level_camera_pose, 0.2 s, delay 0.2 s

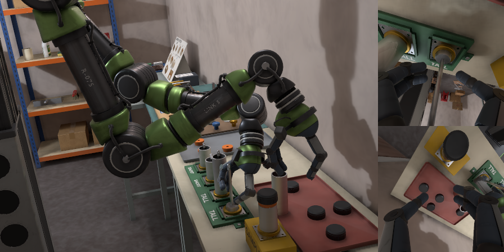R 194 419 837, -3 100 2, -83 -3 55, 48, tips 0 -34 145, 12 32 146, -12 32 146. L 50 543 965, -47 88 -6, 33 11 -94, 50, tips 0 35 130, 12 -33 131, -12 -31 130. Base. Camera 1439, -3 33 94, 99 10 0
R549605459497600502417497555048t500500500i500500500m500500500 L513636491453588494533511406050t500500500i500500500m500500500 B500500500

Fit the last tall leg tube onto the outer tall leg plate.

R548605459497600502417497555049 L512607494454589493535511407048t500498499i500501499m500499500
